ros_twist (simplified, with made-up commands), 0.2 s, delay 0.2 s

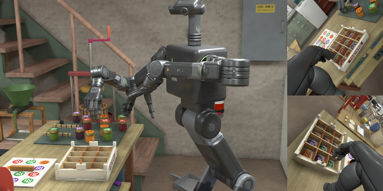R 400 -247 198, 3 3 -100, 62 79 4, 65, tips 15 7 125, 24 87 125, 6 87 125, -10 41 64, -21 39 59. L 347 148 292, 0 0 -100, -57 82 0, 96, tips 15 12 123, 21 -106 124, 4 -106 125, -13 -107 122, -28 -104 102. Base. Camera 1010 1564 740, -42 -88 -23, -90 44 -2

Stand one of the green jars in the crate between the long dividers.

right_twist: {linear: {x: -0.152, y: -0.177, z: -0.102}, angular: {x: -0.05, y: 0.02, z: -0.07}}
right_gripper: {position: 0.065}
right_thumb: {thumb_x: 0.000, thumb_y: 0.000, thumb_z: 0.000}
right_index: {index_x: 0.000, index_y: 0.000, index_z: 0.000}
right_middle: {middle_x: 0.000, middle_y: 0.000, middle_z: 0.000}
right_ring: {ring_x: 0.000, ring_y: 0.000, ring_z: 0.000}
right_little: {little_x: 0.000, little_y: 0.000, little_z: 0.000}
left_twist: {linear: {x: -0.002, y: -0.001, z: 0.001}, angular: {x: 0.00, y: 0.00, z: 0.00}}
left_gripper: {position: 0.096}
left_thumb: {thumb_x: 0.000, thumb_y: 0.000, thumb_z: 0.000}
left_index: {index_x: 0.000, index_y: 0.000, index_z: 0.000}
left_middle: {middle_x: 0.000, middle_y: 0.000, middle_z: 0.000}
left_ring: {ring_x: 0.000, ring_y: 0.000, ring_z: 0.000}
left_little: {little_x: 0.000, little_y: 0.000, little_z: 0.000}
cmd_vel: {linear: {x: 0.000, y: 0.000}, angular: {z: 0.00}}
